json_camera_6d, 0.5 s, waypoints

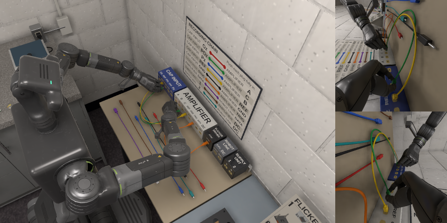R 46 0 1455, 57 3 82, -59 -68 44, 1, tips 16 35 125, 16 57 125, 6 45 63, -10 43 57, -22 42 51. L -45 -128 1553, 65 12 75, -56 -59 58, 1, tips 13 -35 125, 17 -56 126, 6 -45 64, -10 -43 56, -22 -42 52. Base. Camera 1209, 0 -60 -80
{"right": {"position": [0.046, 0.000, 1.455], "rotation": [-0.571, 0.733, 0.371, -0.588, -0.680, 0.439], "gripper": 0.001, "thumb": [0.016, 0.035, 0.125], "index": [0.016, 0.057, 0.125], "middle": [0.006, 0.045, 0.063], "ring": [-0.010, 0.043, 0.057], "little": [-0.022, 0.042, 0.051]}, "left": {"position": [-0.045, -0.128, 1.553], "rotation": [-0.513, 0.800, 0.312, -0.561, -0.588, 0.583], "gripper": 0.001, "thumb": [0.013, -0.035, 0.125], "index": [0.017, -0.056, 0.126], "middle": [0.006, -0.045, 0.064], "ring": [-0.010, -0.043, 0.056], "little": [-0.022, -0.042, 0.052]}, "base": [0.000, 0.000, 0.000]}

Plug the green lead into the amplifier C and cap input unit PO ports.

{"right": {"position": [0.055, -0.004, 1.457], "rotation": [-0.570, 0.733, 0.371, -0.591, -0.679, 0.434], "gripper": 0.000, "thumb": [0.015, 0.044, 0.123], "index": [0.017, 0.049, 0.123], "middle": [0.006, 0.045, 0.063], "ring": [-0.011, 0.044, 0.056], "little": [-0.021, 0.042, 0.051]}, "left": {"position": [-0.037, -0.133, 1.555], "rotation": [-0.507, 0.804, 0.312, -0.566, -0.583, 0.583], "gripper": 0.001, "thumb": [0.016, -0.044, 0.121], "index": [0.018, -0.046, 0.123], "middle": [0.006, -0.045, 0.064], "ring": [-0.010, -0.043, 0.057], "little": [-0.021, -0.041, 0.051]}, "base": [0.000, 0.000, 0.000]}
